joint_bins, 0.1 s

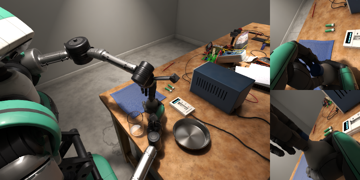R joints 12 45 -23 105 127 -23 3, 511 -101 75, 7 100 -6, 100 -7 0, 13, tips 16 23 122, 20 56 124, 5 45 120, -12 52 120, -28 66 108. L joints 103 -16 -93 61 65 -107 117, 506 -138 137, 1 0 -100, -72 -70 -1, 22, tips 15 -26 124, 21 -64 126, 4 -61 126, -12 -56 122, -27 -58 109. Torso joints 242. Camera 197 -520 594, 39 66 -64, 82 -56 -9

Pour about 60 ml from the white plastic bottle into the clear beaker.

128 128 128 128 128 128 128 0 128 128 128 128 128 128 128 128 128 128 128 128 128 128 128 128 128 128 128 128 128 128 21 128 128 128 128 128 128 128 128 128 128 128 128 128 128 128 128
